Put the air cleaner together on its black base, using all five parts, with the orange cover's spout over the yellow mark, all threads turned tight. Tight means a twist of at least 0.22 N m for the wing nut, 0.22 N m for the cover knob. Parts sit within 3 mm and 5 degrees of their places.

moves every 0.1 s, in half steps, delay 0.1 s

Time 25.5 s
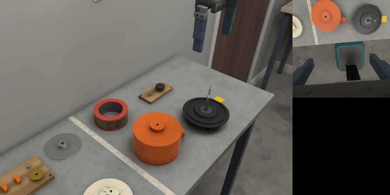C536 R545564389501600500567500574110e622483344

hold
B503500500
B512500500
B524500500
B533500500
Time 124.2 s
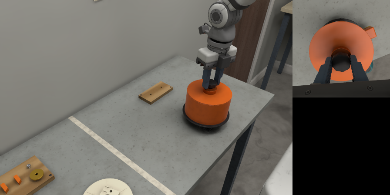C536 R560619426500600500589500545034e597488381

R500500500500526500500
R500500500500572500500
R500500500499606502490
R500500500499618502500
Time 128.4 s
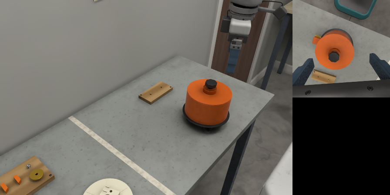C536 R568592416500600500473500404110e617481357

hold
hold
hold
hold
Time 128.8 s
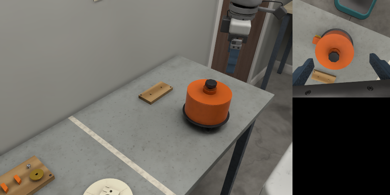C536 R568592416500600500473500404110e617481357

done
